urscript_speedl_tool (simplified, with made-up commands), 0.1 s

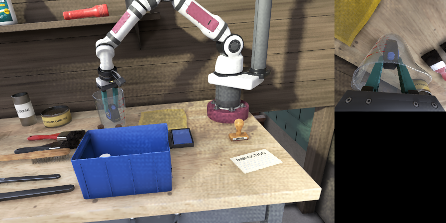R -254 340 858, -13 97 22, -77 4 -64, 32. Camera 426, -3 40 91, 100 8 0

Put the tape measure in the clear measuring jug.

speedl(in_tool([0.008, 0.003, 0.069, -0.10, 0.04, 0.02]), a=5)
rq_move(255)
